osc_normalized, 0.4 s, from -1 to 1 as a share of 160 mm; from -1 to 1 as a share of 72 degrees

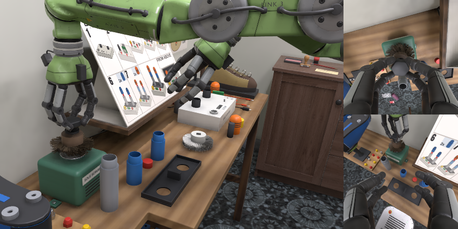R 472 110 264, 56 28 -78, 45 -90 0, 64, tips 18 -40 147, 18 40 147, -18 40 147, -18 -40 147. L 673 231 185, 0 0 -100, -30 -95 0, 19, tips 19 16 147, 18 -19 147, -18 -19 147, -18 18 147. Base. Camera 239 798 492, 30 -88 -38, -93 -35 7

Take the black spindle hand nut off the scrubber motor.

[0.000, 0.000, 0.000, 0.000, 0.000, 0.000, -0.02, 0.000, 0.000, 0.000, 0.000, 0.000, 0.000, 0.000, 0.000, 0.000, 0.000, 0.000, 0.000, 0.000, 0.003, 0.000, -0.001, -0.002, 0.045, 1.00, -0.003, -0.099, -0.046, 0.000, 0.139, -0.072, 0.000, 0.140, -0.074, 0.000, -0.147, -0.079, 0.000, 0.000, 0.000]
